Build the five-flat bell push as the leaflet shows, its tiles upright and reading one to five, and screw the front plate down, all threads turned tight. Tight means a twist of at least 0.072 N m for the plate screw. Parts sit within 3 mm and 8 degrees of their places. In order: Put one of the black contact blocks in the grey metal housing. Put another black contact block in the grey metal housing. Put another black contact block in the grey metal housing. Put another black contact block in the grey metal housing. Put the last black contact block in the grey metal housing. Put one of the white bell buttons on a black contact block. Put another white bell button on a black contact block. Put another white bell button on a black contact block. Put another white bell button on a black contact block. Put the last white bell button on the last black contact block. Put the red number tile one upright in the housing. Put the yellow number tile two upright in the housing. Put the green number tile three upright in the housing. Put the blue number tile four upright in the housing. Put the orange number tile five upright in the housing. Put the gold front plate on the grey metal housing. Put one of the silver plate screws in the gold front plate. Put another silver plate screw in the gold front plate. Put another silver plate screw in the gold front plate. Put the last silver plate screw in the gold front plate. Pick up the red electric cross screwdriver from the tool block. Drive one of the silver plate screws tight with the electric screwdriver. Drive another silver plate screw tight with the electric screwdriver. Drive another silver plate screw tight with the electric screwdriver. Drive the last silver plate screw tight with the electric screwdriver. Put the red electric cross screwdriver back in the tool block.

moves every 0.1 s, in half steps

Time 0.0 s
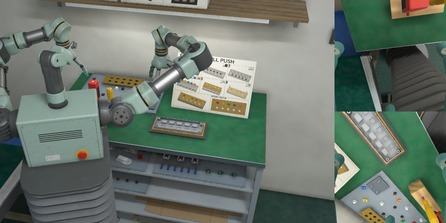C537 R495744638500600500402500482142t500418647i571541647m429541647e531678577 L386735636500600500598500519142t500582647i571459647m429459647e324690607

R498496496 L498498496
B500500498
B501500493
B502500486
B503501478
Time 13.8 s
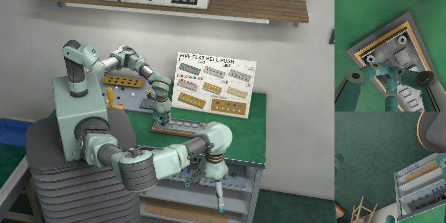C537 R537744470500600500471500596142t500418647i571541647m429541647e481678427 L496802636503599510522489597004t500506645i511496647m489496647e448735681

L497512500
L498508499
L497506500
L497504500
L497504500
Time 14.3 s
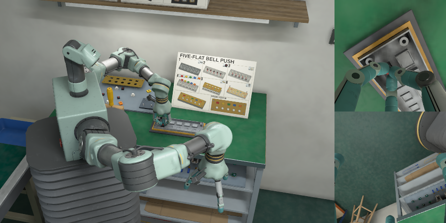C537 R537744470500600500471500596142t500418647i571541647m429541647e481678427 L496804636503599510522489597004t500506645i511496647m489496647e448737681

hold
hold
hold
hold
Lt500502500i495500497m505500497
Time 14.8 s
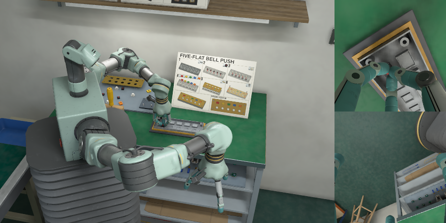C537 R537744470500600500471500596142t500418647i571541647m429541647e481678427 L496805636503599510522489597004t500506645i511496647m489496647e447737681

Lt500506501i499498499m501498499
Lt500508501i502496499m498496499
Lt500507501
Li502496500m498496500
Li501498500m499498500
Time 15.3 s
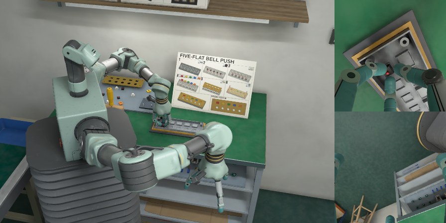C537 R537744470500600500471500596142t500418647i571541647m429541647e481678427 L496805636503599510522489597015t500515647i513492647m487492647e447737681

L499494502m499500500
L499490502
L499482502i500501500
L496472502t500504500i503499500m497498500
L490454508
L479442519
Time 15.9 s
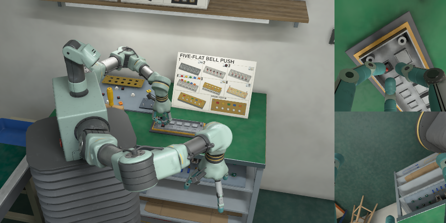C537 R537745470500600500471500596142t500418647i571541647m429541647e481678427 L496801636503599510522489597019t500518647i515491646m485491646e447735682

L453446545500494500500
L429462573500488500500
L409478590499484502500
L401490599499482502500
L399496602499482502500
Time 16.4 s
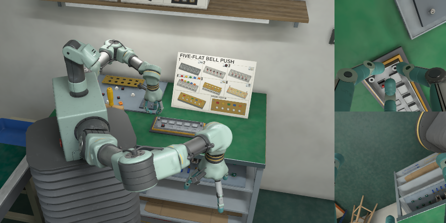C537 R537744470500600500471500596142t500418647i571541647m429541647e481678427 L483794650502599510515490598022t500519647i516491646m484490646e429729689

L399498602500482500500
L400498603500482500500
L399498602500482500500
L399498602500482500500
L399496602500482500500
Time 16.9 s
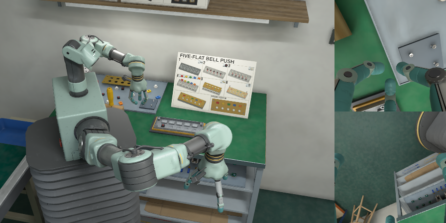C537 R537744470500600500471500596142t500418647i571541647m429541647e481678427 L463794671501600510502490600022t500519647i516491646m484490646e398724692

L400496601502482501500
L400496601502480501500
L400500601502480501500
L401504599500480500500e409476470
L411518589500482500500
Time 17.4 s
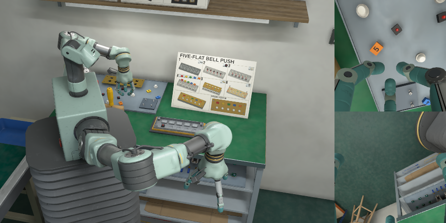C537 R537744470500600500471500596142t500418647i571541647m429541647e481678427 L443794691499599510489490599022t500519647i516491646m484490646e375717687

L427532573500482500500
L451544549502482501500
L473546525502482501500
L489534509
hold
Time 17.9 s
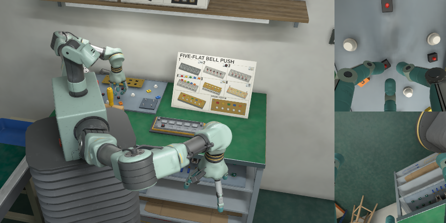C537 R537744470500600500471500596142t500418647i571541647m429541647e481678427 L433802701497599510477490597022t500519647i516491646m484490646e370716685

hold
hold
hold
L497504498
L495512497501498498500
L494516498
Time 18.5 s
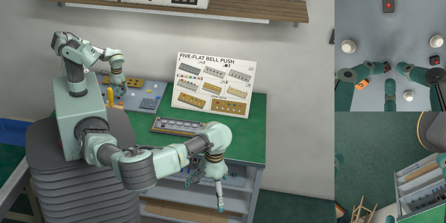C537 R537744470500600500471500596142t500418647i571541647m429541647e481678427 L432804701497599510476490596022t500519647i516491646m484490646e370716685

L494514498t500496500i497502500m503502500
L498510499t500495500i496502500m504502500
L498506499t500495500i496502500m504502500
Lt500495500i496502500m504503500
Lt500495500i496502500m504503500
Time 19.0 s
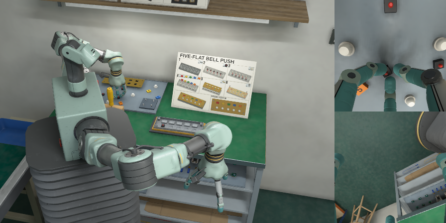C537 R537744470500600500471500596142t500418647i571541647m429541647e481678427 L432806701498599510475489596012t500513647i512493647m488493647e371717685

Lt500495500i496503500m504503500
Lt500495500i500500499m501500500
Lt500495500i500500499
Lt500498500i497501499m503501499
Lt500498498i493503498m507503497
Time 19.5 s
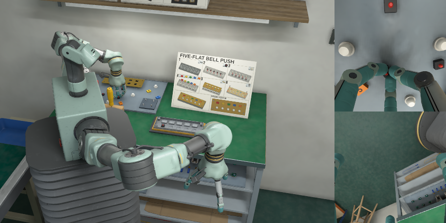C537 R537744470500600500471500596142t500418647i571541647m429541647e481678427 L432806701498599510475489596005t500506647i512494647m489494647e371717685

hold
L498496499
L498492499
L498484499
L498476499
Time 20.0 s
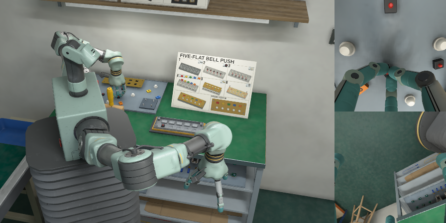C537 R537744470500600500471500596142t500418647i571541647m429541647e481678427 L432805701498599510475489596004t500506645i511495647m489496647e371716685

L503456495
L511440488500502500500
L535436464500506500500
L561446441500510500500
L585466421500514500500
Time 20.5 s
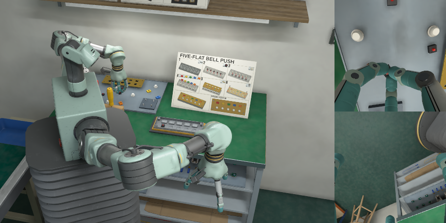C537 R537744470500600500471500596142t500418647i571541647m429541647e481678427 L437795697498599511478489597004t500506645i511495647m489496647e371716685

L597482412500516500500
L600494407500516500500
L601498405500516500500
L600498404500516500500
L600498404500516500500e634530518
